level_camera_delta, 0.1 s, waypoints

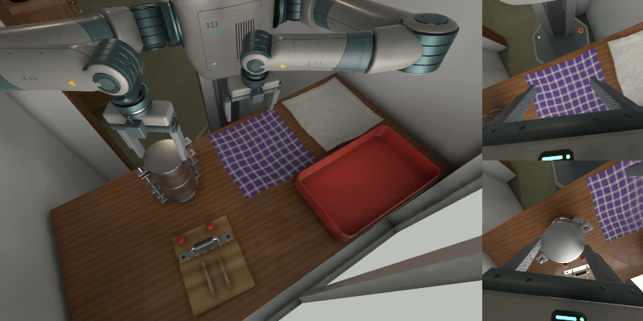R -218 522 342, 0 100 0, 100 0 -9, 101. L 7 596 543, -7 97 22, 96 0 29, 128. Base. Camera 1527, -3 86 52, 100 3 0

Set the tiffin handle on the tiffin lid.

R511472477500515500488 L500500500500500500500 B500501500
